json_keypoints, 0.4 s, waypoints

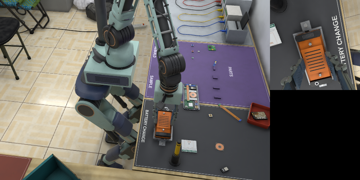R 265 -301 46, -1 0 -100, -100 -1 1, 51. Base. Camera 246 -943 856, -11 69 -72, 99 15 0
{"arm": {"points": [265.5, -301.9, 165.8, 300.4, -300.9, 45.6, 229.3, -301.8, 46.1]}, "base": [0.0, 0.0, 0.000]}

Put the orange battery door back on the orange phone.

{"arm": {"points": [265.4, -301.4, 164.0, 306.9, -300.6, 43.8, 222.5, -301.8, 44.3]}, "base": [0.1, 0.1, 0.000]}
